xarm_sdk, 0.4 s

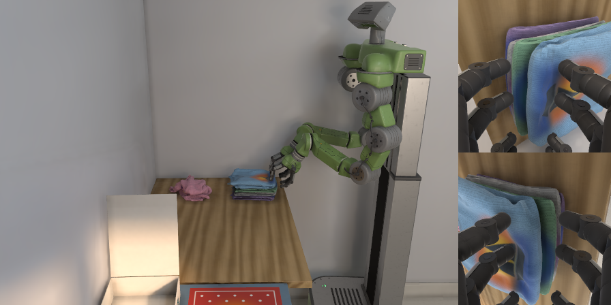R 418 -176 96, 57 7 -82, -82 -1 -57, 44, tips 19 -29 147, 18 31 147, -18 29 147, -18 -29 147. L 418 -59 98, 56 -12 -82, 82 0 57, 44, tips 19 29 147, 18 -31 147, -18 -29 147, -18 29 147. Base. Camera 516 1850 910, 7 -94 -33, -100 -7 -1
right.set_servo_cartesian([417.9, -176.1, 96.4, -145.4, 3.3, -87.2])
right.set_gripper_position(294)
right.move_thumb(18.5, -29.2, 146.8)
right.move_index(18.4, 30.5, 147.0)
right.move_middle(-18.4, 28.9, 146.8)
right.move_ring(-18.4, -29.2, 147.0)
left.set_servo_cartesian([417.7, -59.2, 98.5, 145.4, 5.8, 86.3])
left.set_gripper_position(295)
left.move_thumb(18.6, 29.2, 147.1)
left.move_index(18.4, -30.5, 147.2)
left.move_middle(-18.4, -29.1, 146.8)
left.move_ring(-18.4, 29.0, 146.9)
base.move(0.0, 0.0, 0.0)

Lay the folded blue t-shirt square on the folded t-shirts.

right.set_servo_cartesian([409.0, -176.0, 109.4, -148.7, 3.3, -87.4])
right.set_gripper_position(292)
right.move_thumb(18.5, -29.8, 146.8)
right.move_index(18.4, 29.4, 146.9)
right.move_middle(-18.4, 30.4, 146.8)
right.move_ring(-18.4, -29.5, 147.0)
left.set_servo_cartesian([408.5, -58.7, 110.6, 148.6, 5.9, 86.6])
left.move_thumb(18.6, 30.2, 147.1)
left.move_index(18.4, -30.4, 147.1)
left.move_middle(-18.4, -30.2, 146.8)
left.move_ring(-18.4, 30.4, 146.9)
base.move(-0.1, -0.2, 0.0)
